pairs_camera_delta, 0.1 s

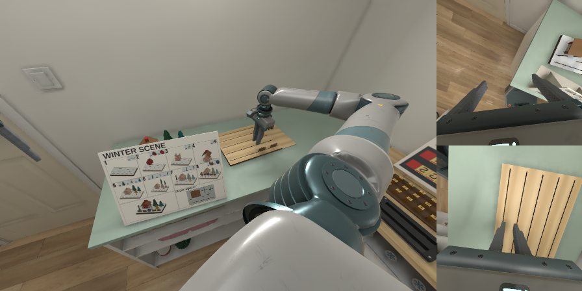R 208 -26 803, 0 72 70, -39 -64 66, 22. L -571 70 386, 0 72 69, 61 -55 57, 128. Base. Head -47 44. Camera 629, 0 -72 -70

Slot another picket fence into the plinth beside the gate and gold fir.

R: position x=+38 y=+16 z=+7 rotation rx=-0.1 ry=+0.5 rz=+0.0 | L: position x=+0 y=+0 z=+0 | base forward=+0 left=+0 turn_left=+0.0 | head pan=+0.1 tilt=+0.0
